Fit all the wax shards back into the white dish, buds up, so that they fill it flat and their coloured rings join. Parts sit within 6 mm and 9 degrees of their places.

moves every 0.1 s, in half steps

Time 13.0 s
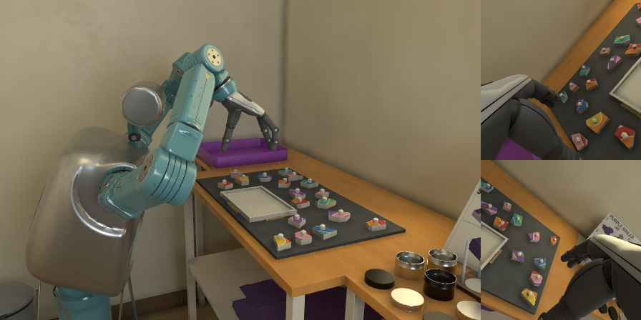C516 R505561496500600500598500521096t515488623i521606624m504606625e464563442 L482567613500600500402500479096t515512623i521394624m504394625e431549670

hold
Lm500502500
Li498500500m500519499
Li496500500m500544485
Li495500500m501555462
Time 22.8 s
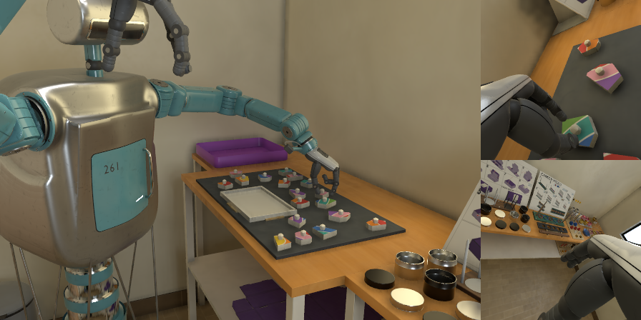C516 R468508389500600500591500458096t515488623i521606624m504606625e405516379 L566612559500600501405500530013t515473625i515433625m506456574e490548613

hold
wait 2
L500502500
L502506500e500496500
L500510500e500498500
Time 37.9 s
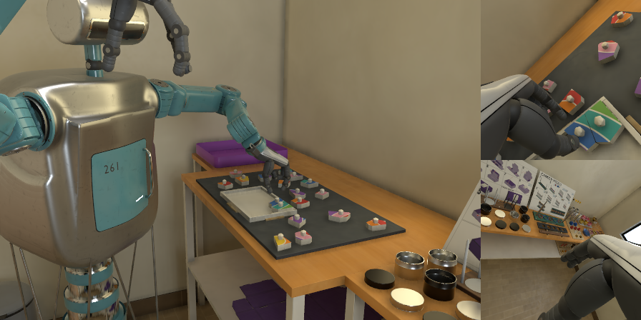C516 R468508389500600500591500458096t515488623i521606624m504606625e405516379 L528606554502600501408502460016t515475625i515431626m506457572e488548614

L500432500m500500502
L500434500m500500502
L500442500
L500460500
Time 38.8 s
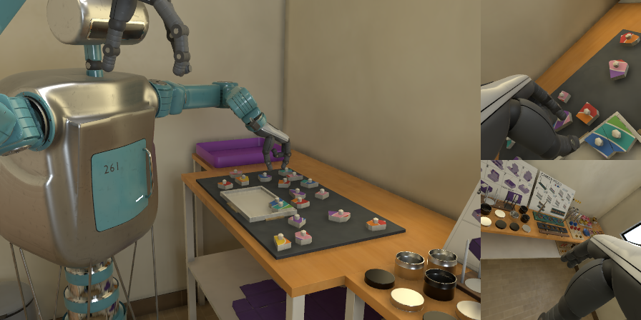C516 R468508389500600500591500458096t515488623i521606624m504606625e405516379 L528590554502600501408502460016t515475625i515431626m506457574e488544615

L510500508500496500500
L522500523500486500500
L538500544502476501500e495488505
L551500563502466501500e493486506
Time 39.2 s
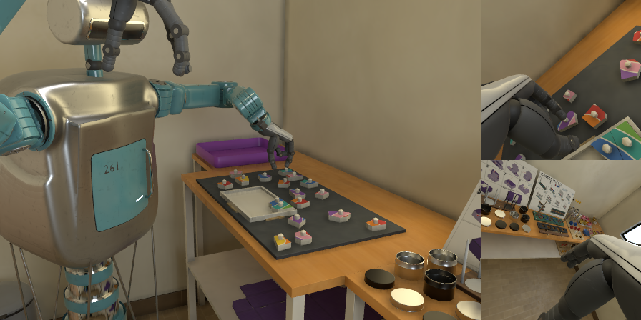C516 R468508389500600500591500458096t515488623i521606624m504606625e405516379 L533590559501600501412502452016t515475625i515431626m506457574e487543616

L563500583502456500500e492488508
L564500603502448500500e490490509
L562498620502442500500e490490509
L554496637502438500500e487490512
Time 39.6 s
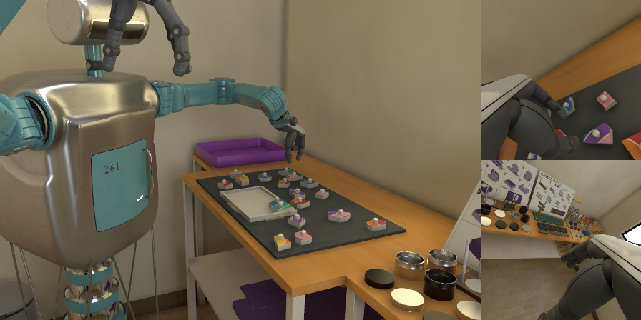C516 R468508389500600500591500458096t515488623i521606624m504606625e405516379 L546590579500600503435502424016t515475625i515431626m506457574e485540618

L543496650501436498500e485492514
L529496654500434498500e483494515
L512498652500436498500e485498512
L498500645500440498500e484502510
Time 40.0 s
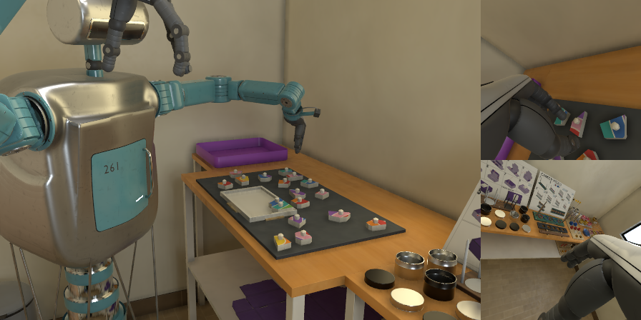C516 R468508389500600500591500458096t515488623i521606624m504606625e405516379 L552589611499600502477501403016t515475625i515431626m506457574e482539620

L487502633500444498500e487502512
L480502615500452498500e488502509
L476502593500460498500e489502507
L478504568500470500500e493502504
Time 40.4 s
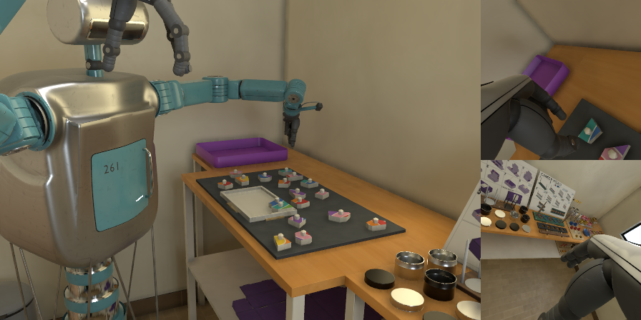C516 R468508389500600500591500458096t515488623i521606624m504606625e405516379 L548589635500600500512500401016t515475625i515431626m506457574e479539622

L484504543500480500500e495500503
L493502520502490500500
L498500507
hold
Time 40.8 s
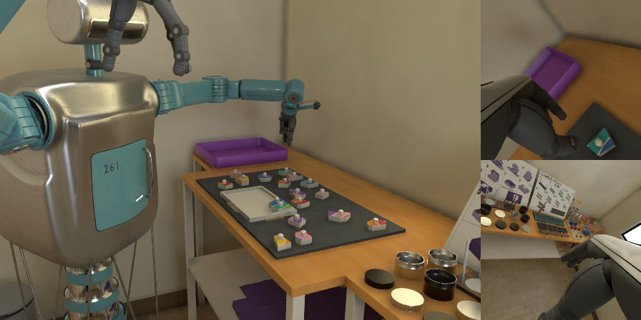C516 R468508389500600500591500458096t515488623i521606624m504606625e405516379 L546590641500600500522500402016t515475625i515431626m506457574e479539622

hold
L500508500
L500522500
L500546500
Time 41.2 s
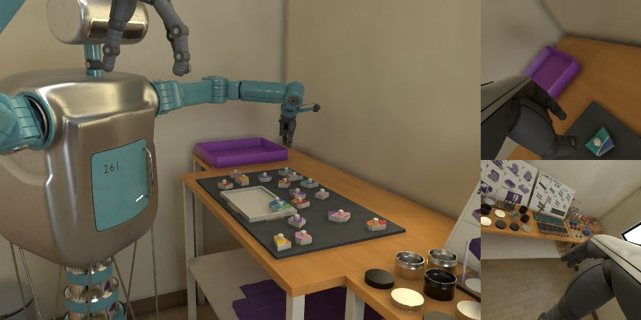C516 R468508389500600500591500458096t515488623i521606624m504606625e405516379 L546593641500600500522500402016t515475625i515431626m506457574e479540622

L500568500
L500580500
L500576500
L500556498
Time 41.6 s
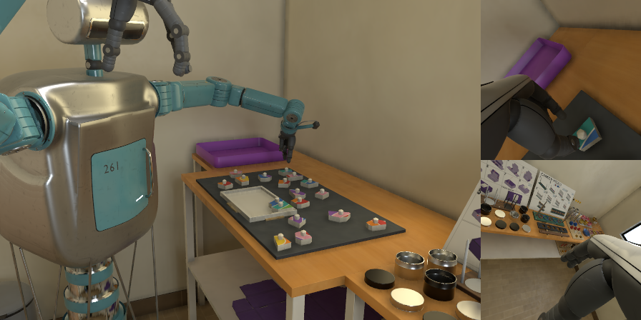C516 R468508389500600500591500458096t515488623i521606624m504606625e405516379 L546609641500600500521501402016t515475625i515431626m506457574e481541621

L500532500
L500514500
hold
hold
hold
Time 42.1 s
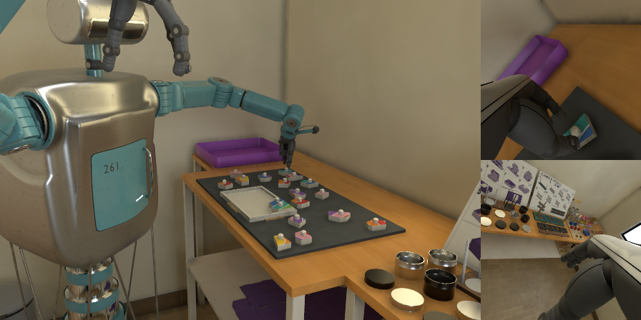C516 R468508389500600500591500458096t515488623i521606624m504606625e405516379 L546612641500600500522500402016t515475625i515431626m506457574e481542620

L500512500t500494500i500506500
L500524498498502499500
L500526498t500494500i500506500
L500516500500500500500t500495500i500506500
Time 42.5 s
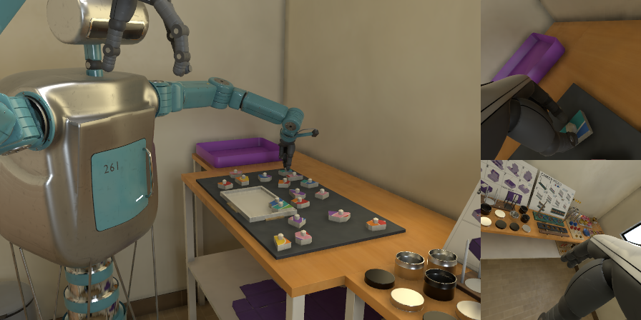C516 R468508389500600500591500458096t515488623i521606624m504606625e405516379 L546615641500600499521499402008t515470625i515437626m506457574e482543620

Lt500495500i500506500
L500502500t500495500i501506500
Lt500497500i501505500
Lt500496498i501505498m500500499
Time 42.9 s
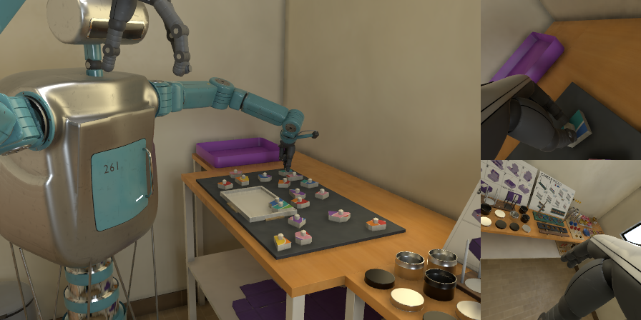C516 R468508389500600500591500458096t515488623i521606624m504606625e405516379 L546616641500600500521500402002t515466625i516441627m506457574e482543619

Lt500492497i501509496m500500497
Lt501491497
Lm500500497
Li501508498m500500497
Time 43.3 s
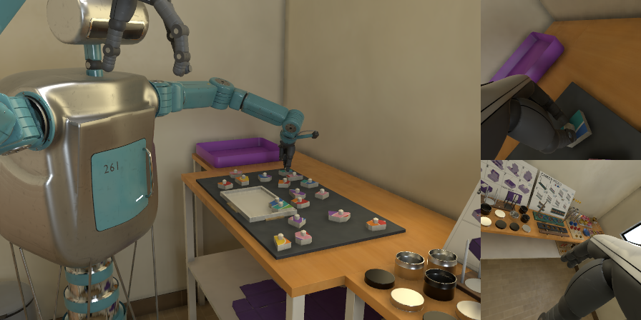C516 R468508389500600500591500458096t515488623i521606624m504606625e405516379 L546616641500600500521500402002t515466624i516443625m506457571e482543619

L500494500m500500497
L500488500m500500497
L500476500
L500466498500502500500m500500497
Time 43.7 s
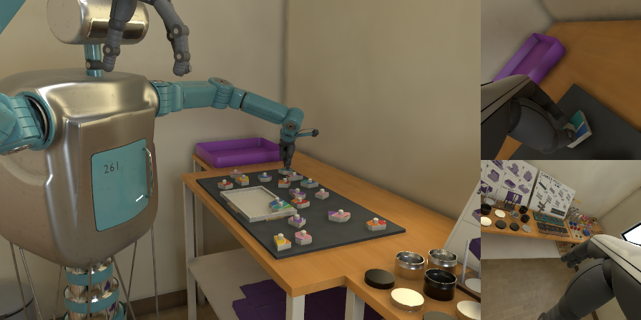C516 R468508389500600500591500458096t515488623i521606624m504606625e405516379 L546614641500600500521500402002t515466624i516443626m506456568e482542620

L498460490500508500500
L495460479500520500500m500500497
L488464454500542500500
L480470429500564500500m500499498
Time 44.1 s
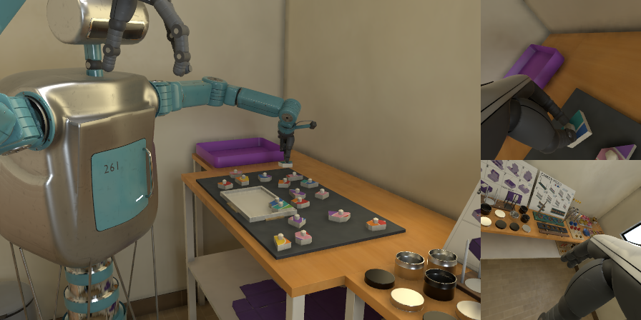C516 R468508389500600500591500458096t515488623i521606624m504606625e405516379 L545606636500600500505500400002t515466624i516443626m506456565e475541624

L476482407500580500500
Re500498500 L474492397500590500500e435510527
L472500392498594500500
L472502392498594500500
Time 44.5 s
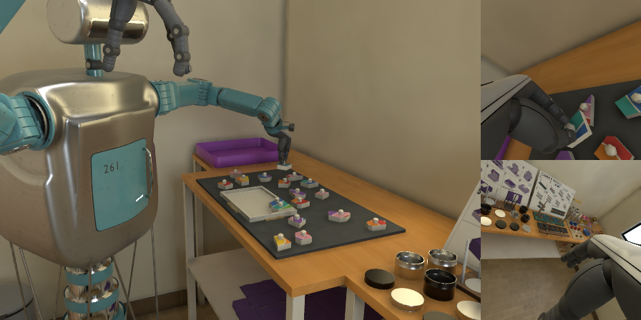C516 R468508389500600500591500458096t515488623i521606624m504606625e405515379 L539603615501600500446500416002t515466624i516443626m506455564e462543630

L470502392498596500500
L470500392498596500500
L470500392498596500500e469504506
L472502392500596500500
